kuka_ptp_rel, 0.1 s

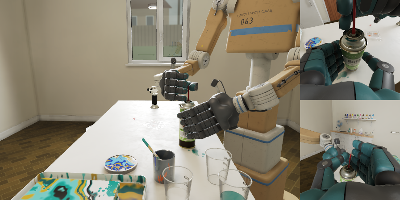R joints 24 7 55 106 -67 -19, 614 -17 236, 37 93 4, 93 -37 8, 10, tips 0 -17 179, 43 18 184, 14 18 184, -14 18 184, -43 18 184. L joints 28 4 49 72 -60 -1, 621 12 103, 33 -82 -47, -93 -37 0, 59, tips 0 52 180, 43 -33 183, 14 -33 183, -14 -33 183, -43 -32 183. Torso joints 643. Camera 1227 492 365, -62 -75 -22, -77 64 -1

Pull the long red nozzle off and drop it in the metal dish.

R: GRIP(12.6)
L: GRIP(43.9)
